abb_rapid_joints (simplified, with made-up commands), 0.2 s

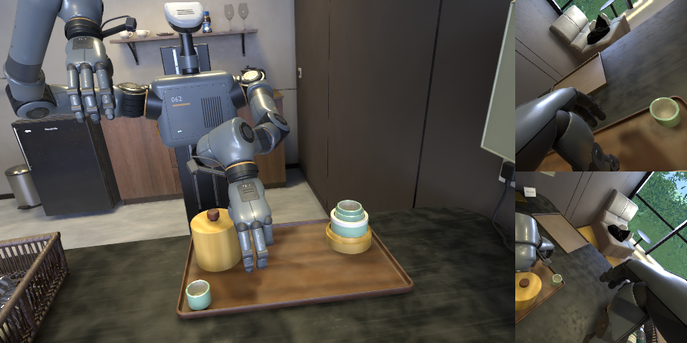R joints 78 72 -33 92 -104 97 -148, 570 -214 362, 0 0 -100, 100 0 0, 96, tips 17 -13 122, 29 106 123, 6 107 125, -18 107 121. L joints 68 9 -40 54 24 -75 46, 758 -2 91, 0 1 -100, -100 -1 0, 56, tips 17 -10 124, 27 -83 125, 6 -83 125, -13 -40 67. Torso joints 545. Camera 1235 -99 453, -89 24 -38, 29 95 -7
T_ROB_R: MoveAbsJ [77.6,72.3,-32.8,91.5,-103.6,96.7,-147.6], v10, fine, tool0;
T_ROB_R: g_MoveTo 96.0;
T_ROB_R: Set_thumb [16.8,-12.7,121.9];
T_ROB_R: Set_index [29.1,106.0,123.5];
T_ROB_R: Set_middle [5.6,107.0,124.6];
T_ROB_R: Set_ring [-18.0,106.8,121.1];
T_ROB_L: MoveAbsJ [67.8,9.2,-39.7,54.4,23.8,-75.2,45.6], v10, fine, tool0;
T_ROB_L: g_MoveTo 56.4;
T_ROB_L: Set_thumb [16.7,-10.0,123.6];
T_ROB_L: Set_index [26.9,-83.2,124.8];
T_ROB_L: Set_middle [5.6,-82.7,124.8];
T_ROB_L: Set_ring [-13.1,-40.2,67.2];
Set_torso [545.5];

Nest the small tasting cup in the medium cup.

T_ROB_R: MoveAbsJ [77.4,72.4,-32.7,91.7,-103.5,96.6,-147.6], v10, fine, tool0;
T_ROB_L: MoveAbsJ [74.2,1.5,-42.8,41.2,24.8,-69.8,48.5], v300, fine, tool0;
T_ROB_L: g_MoveTo 56.1;
T_ROB_L: Set_thumb [16.0,-10.3,123.7];
T_ROB_L: Set_index [27.0,-82.9,124.8];
T_ROB_L: Set_middle [5.6,-82.6,124.7];
T_ROB_L: Set_ring [-13.1,-40.2,67.3];
Set_torso [546.4];
